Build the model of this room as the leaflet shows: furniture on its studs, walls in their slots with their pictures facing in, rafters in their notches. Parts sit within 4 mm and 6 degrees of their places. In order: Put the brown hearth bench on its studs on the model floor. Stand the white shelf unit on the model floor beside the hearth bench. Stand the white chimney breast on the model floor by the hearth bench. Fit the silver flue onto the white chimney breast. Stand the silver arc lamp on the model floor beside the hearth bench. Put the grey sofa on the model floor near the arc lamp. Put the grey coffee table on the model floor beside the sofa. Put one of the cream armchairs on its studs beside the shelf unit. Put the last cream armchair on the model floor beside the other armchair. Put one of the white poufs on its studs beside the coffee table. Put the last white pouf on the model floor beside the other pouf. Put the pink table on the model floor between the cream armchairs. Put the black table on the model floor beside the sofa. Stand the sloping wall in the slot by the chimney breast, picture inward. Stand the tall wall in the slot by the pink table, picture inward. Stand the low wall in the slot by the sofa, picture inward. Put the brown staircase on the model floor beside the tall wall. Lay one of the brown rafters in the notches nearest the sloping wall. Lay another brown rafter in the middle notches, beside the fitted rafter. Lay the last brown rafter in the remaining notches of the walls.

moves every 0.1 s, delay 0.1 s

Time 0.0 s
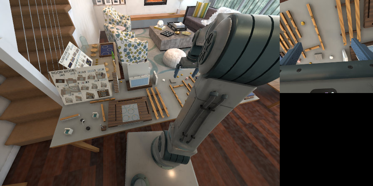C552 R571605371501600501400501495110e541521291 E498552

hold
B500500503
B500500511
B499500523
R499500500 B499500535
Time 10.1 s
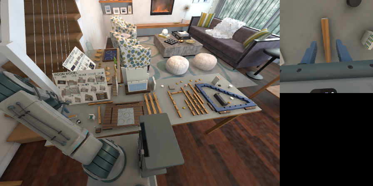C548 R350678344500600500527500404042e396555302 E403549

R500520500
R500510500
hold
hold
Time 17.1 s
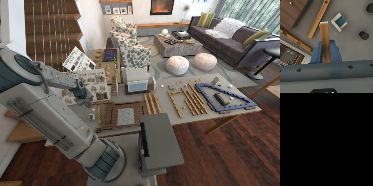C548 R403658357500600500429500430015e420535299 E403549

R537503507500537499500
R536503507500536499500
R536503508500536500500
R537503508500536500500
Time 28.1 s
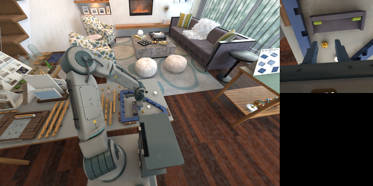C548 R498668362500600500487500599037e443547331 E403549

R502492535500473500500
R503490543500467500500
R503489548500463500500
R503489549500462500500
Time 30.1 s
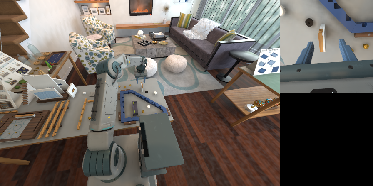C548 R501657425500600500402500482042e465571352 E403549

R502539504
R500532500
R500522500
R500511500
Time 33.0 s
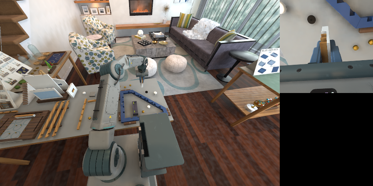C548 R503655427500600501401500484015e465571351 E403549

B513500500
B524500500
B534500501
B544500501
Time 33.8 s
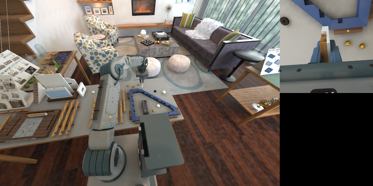C548 R502655427500600501401500484015e461571351 E403549

B569500502
B569500501
B568500501
B566500501
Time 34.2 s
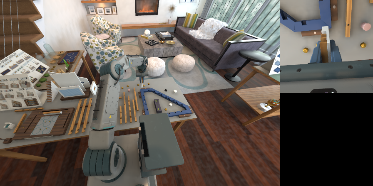C548 R503655427500600501401500484015e461571351 E403549

B562500501
B557500501
B550500501
B542500501
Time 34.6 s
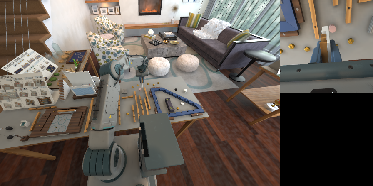C548 R503655427500600501401500484015e462571351 E403549

B532500501
B523500500
B513500500
hold
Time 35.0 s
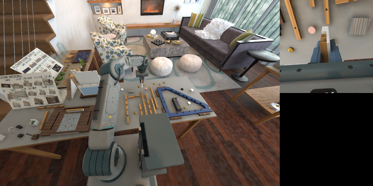C548 R503655427500600501401500484015e464571351 E403549

hold
hold
hold
hold
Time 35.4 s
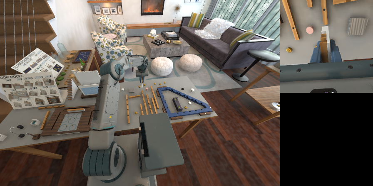C548 R503655427500600501401500484015e465571351 E403549

hold
R492499497500502500500
R482499493500505500500
R468498487500509500500
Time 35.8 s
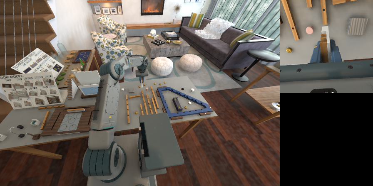C548 R500655426500600501401500486015e462569350 E403549

R457497482500512500500
R448496479500514499500
R443496477499515500500
R442497477499516500500
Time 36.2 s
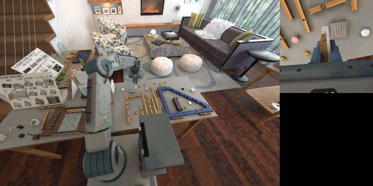C548 R481654418501600501400501505015e446559343 E403549

R442497477500516500500
R441497477500516500500
R441496477500516500500e462489475
R441497477499516500500e463492474
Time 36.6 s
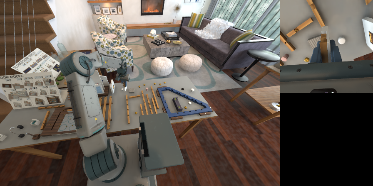C548 R456653408501600501404500528015e430553332 E403549

R441497477499516501500e466493474
R442497477500516501500
R442497477500516500500
R441497477499516500500
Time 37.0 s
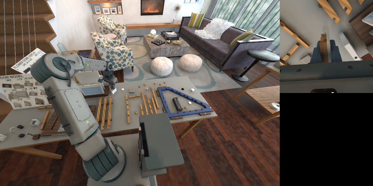C548 R431652398500600501414499550015e416550320 E403549

R441496477499516500500
R442497477500516500500
R442497477500516500500
R441497477500516500500
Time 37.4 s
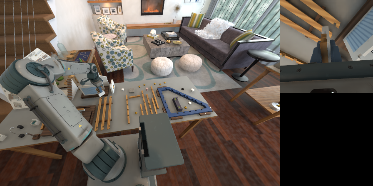C548 R406650388501600501428500569015e405550309 E403549

R441497478500517500500
R441497477500517501500
R442497477500516501500
R442496477500516500500e476514476
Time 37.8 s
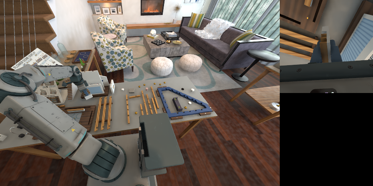C548 R381649378500600501447499585015e395553298 E403549

R441497478500516500500
R440497477500516500500
R442498478500516500500
R443502478500516501500
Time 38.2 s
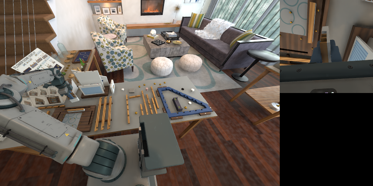C548 R356648368501600501469499595015e386561289 E403549

R445509479500515501500
R460523484500511500500
R477536491500506500500
R491534497500503501500
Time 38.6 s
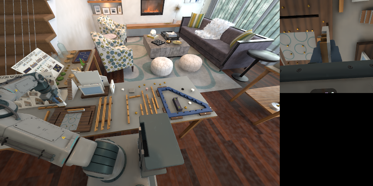C548 R336655359501600501487499599015e379572287 E403549

R498523500
R501511500
hold
hold
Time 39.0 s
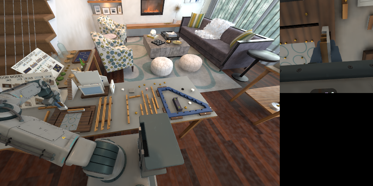C548 R335663359500600501489499599015e378574288 E403549

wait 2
R500500500
R501501499e498503496
R502503497e498502495
R503504496
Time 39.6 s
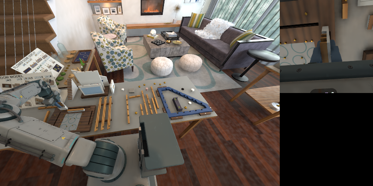C548 R335664358500600501489499599015e377575287 E403549

R503504498
R501505500
R500505500
R500505500
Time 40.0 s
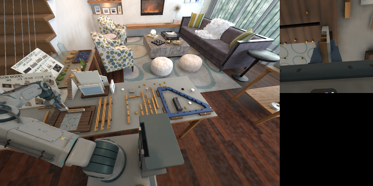C548 R336666358500600501488499599015e377575287 E403549

R500505500
hold
hold
R500500500
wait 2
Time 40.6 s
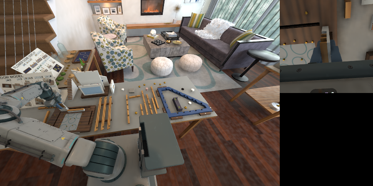C548 R336667358500600501489499599015e377576287 E403549

hold
R500500500500500500522
hold
hold
hold
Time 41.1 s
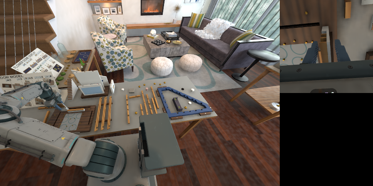C548 R336667358500600501489499599037e377576287 E403549

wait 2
R500490500
R500477500
R500461500
R502450501500499500500
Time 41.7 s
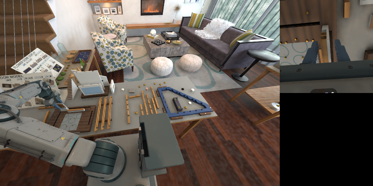C548 R336660358500600501488499599037e379571286 E403549

R514449508500494500500
R528456516500488500519
R541472524500482500500
R549487528500478499500
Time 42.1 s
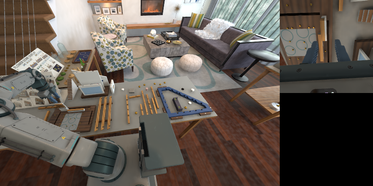C548 R343640363499600501476499597054e386560288 E403549

R553496530500476499500e518485519
R553497531500476500500e519487521
R553497531500476500500e521488523
R554498531500476500500e522489525
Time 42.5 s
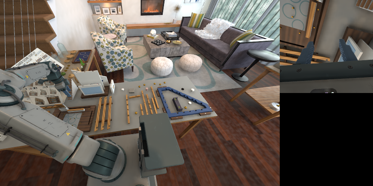C548 R366638376500600501444499583056e395553297 E403549

R554498531500475499500
R553498531500475499500
R553497531500476500500
R554497530500476500500
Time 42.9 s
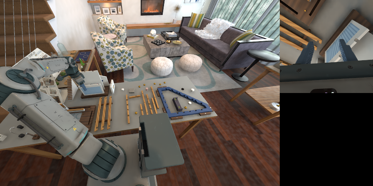C548 R388637390500600501418500558056e405550309 E403549

R553497530500476500500
R553498531500476500500
R553499531500476500500
R553502531500476500500
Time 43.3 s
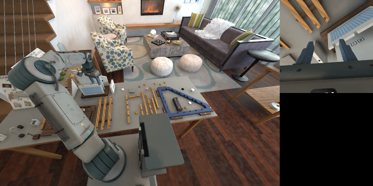C548 R411636403500600501403500526056e417550321 E403549

R551508529500477500500
R547514527501479500500
R533519519501485500500
R517520510500492499500
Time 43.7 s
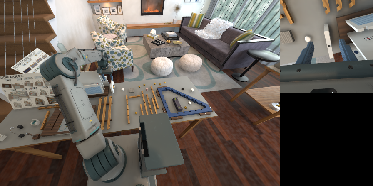C548 R432640415500600501400500494056e427555332 E403549

R505514503500497499500
R501505501501499500500
hold
hold
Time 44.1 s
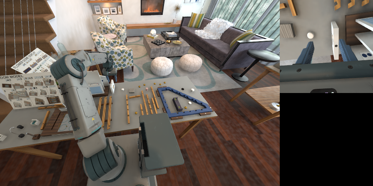C548 R435645417500600501401500489056e428556334 E403549

R490502512500500500481
R481506523
R480523524
R484539518500501500500e491535520
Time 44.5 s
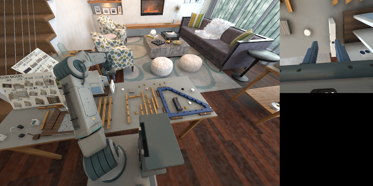C548 R429647423500600501401500489037e426564339 E403549

R492548510
R497549504
R500538500
R501524500
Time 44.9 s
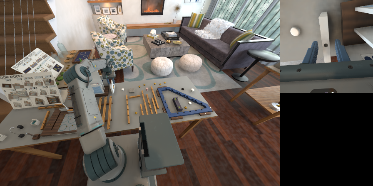C548 R426667427500600500401500490037e424576345 E403549

R500511500
hold
hold
R499500499500500500463
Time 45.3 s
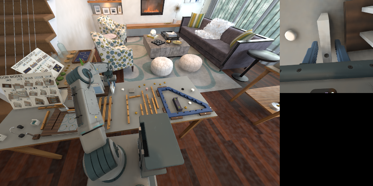C548 R426671427500600501401500490037e424577346 E403549

hold
hold
hold
hold
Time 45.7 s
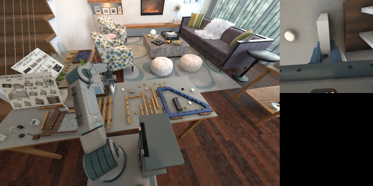C548 R426671427500600501401500490016e424577346 E403549

hold
R500491500
R500480500
R499464499
R498452498500501500500
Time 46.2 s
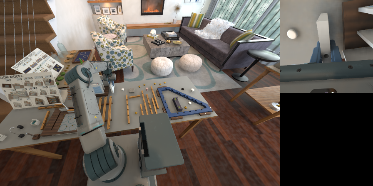C548 R426664426500600501401500490016e424573344 E403549

R497444497500503500500
R495441495500504500500
R490440490500507500500
R484443485499510500500
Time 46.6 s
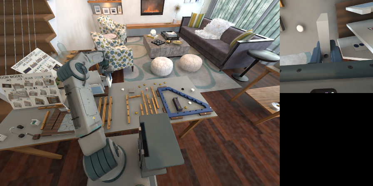C548 R423639424500600501400500496016e425562337 E403549

R475451477499515500500
R468463470500521500500e480478469
R461481463500525500500
R457498460500527500500
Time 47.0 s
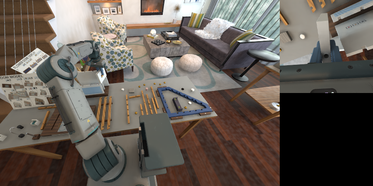C548 R411623412500600501403500525016e418552324 E403549

R456509460499529500500
R456513459499529500500
R457515459500528500500
R457515459500528500500
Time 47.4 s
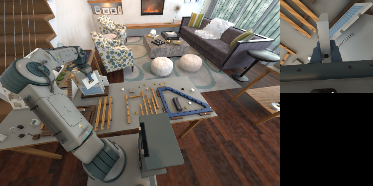C548 R392628394500600501422499562016e407549309 E403549

R457514459500529500500
R457515459499529500500
R457518460499528500500e474509468
R459522461500527500500
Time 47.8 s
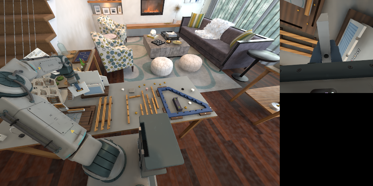C548 R374635377500600501454499589016e397551295 E403549

R462531464500525500500
R468538469500521500500
R477542479500515500500
R486542487500510500500
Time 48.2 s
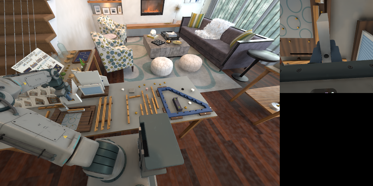C548 R360651363500600501484499599016e387558286 E403549

R494534493
R498523498
R500511500
R501503500500500500500
